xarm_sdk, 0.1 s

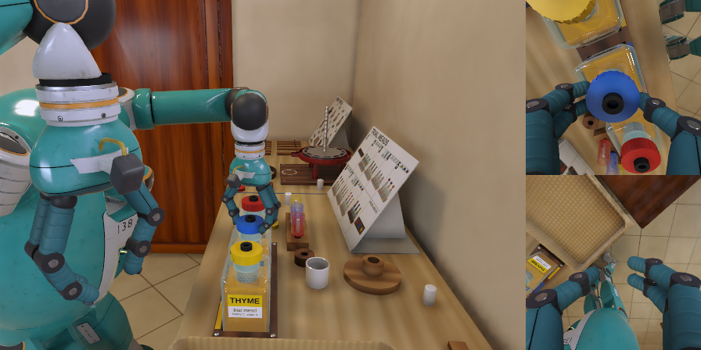R 303 -430 337, 1 -1 -100, -64 -77 0, 32, tips 0 -25 145, 12 24 146, -12 24 146. L 411 -19 184, 0 -1 -100, -91 42 0, 49, tips 0 34 145, 12 -33 146, -12 -32 146. Base. Camera 461 -728 544, -3 94 -34, 100 3 0
right.set_servo_cartesian([302.8, -429.8, 337.3, 179.8, -0.5, -40.1])
right.set_gripper_position(213)
right.move_thumb(0.0, -24.7, 145.1)
right.move_index(11.5, 24.1, 146.3)
right.move_middle(-11.5, 24.0, 146.5)
left.set_servo_cartesian([411.0, -18.7, 184.0, -179.9, -0.3, -114.9])
left.set_gripper_position(330)
left.move_thumb(0.0, 33.7, 144.9)
left.move_index(11.5, -32.7, 146.0)
left.move_middle(-11.5, -32.0, 146.0)
base.move(0.0, 0.0, 0.0)

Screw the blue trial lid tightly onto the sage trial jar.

right.set_servo_cartesian([303.0, -429.9, 337.3, 179.8, -0.5, -40.0])
right.set_gripper_position(214)
right.move_thumb(0.0, -24.1, 145.0)
right.move_index(11.5, 24.2, 146.2)
right.move_middle(-11.5, 23.6, 146.5)
left.set_servo_cartesian([410.9, -18.7, 181.1, -179.9, -0.3, -121.9])
left.set_gripper_position(232)
left.move_thumb(0.0, 1.7, 133.8)
left.move_index(11.5, -6.0, 138.2)
left.move_middle(-11.5, -8.0, 140.0)
